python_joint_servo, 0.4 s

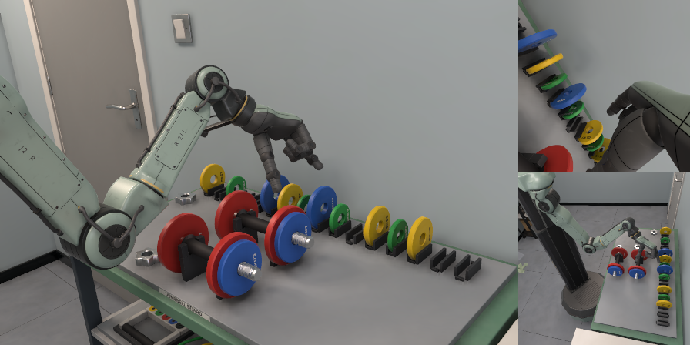R joints -38 21 111 -26 -89 -18, 608 281 194, 34 -40 -85, 81 59 4, 81, tips 20 -12 148, 19 123 149, 8 53 89, -13 48 80. Torso joints 668. Base. Camera 387 -696 554, 13 93 -33, 98 -17 -8
arm.servo_j([-0.669, 0.364, 1.936, -0.454, -1.549, -0.313])
arm.gripper.move(0.081)
arm.move_thumb(0.020, -0.012, 0.148)
arm.move_index(0.019, 0.123, 0.149)
arm.move_middle(0.008, 0.053, 0.089)
arm.move_ring(-0.013, 0.048, 0.080)
torso.move(0.668)
base.move(0.000, 0.000, 0.000)

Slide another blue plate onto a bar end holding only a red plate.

arm.servo_j([-0.794, 0.483, 1.540, -0.735, -1.346, -0.204])
arm.move_index(0.020, 0.124, 0.149)
arm.move_middle(0.008, 0.052, 0.090)
arm.move_ring(-0.013, 0.049, 0.079)
